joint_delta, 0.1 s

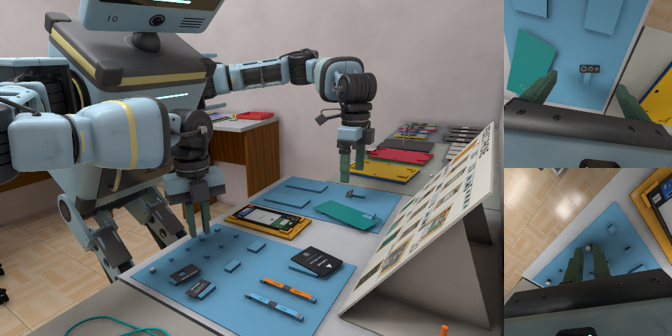R joints 120 40 -96 124 83 -84 114, 412 -143 782, 0 0 -100, 50 87 0, 17. L joints 132 36 -106 83 -82 80 -135, 598 230 821, 0 0 -100, 0 100 0, 100. Torso joints 309. Base. Camera 855 -558 1098, -56 77 -31, 82 58 -5

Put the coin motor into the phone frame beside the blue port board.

R492499495498490505500500
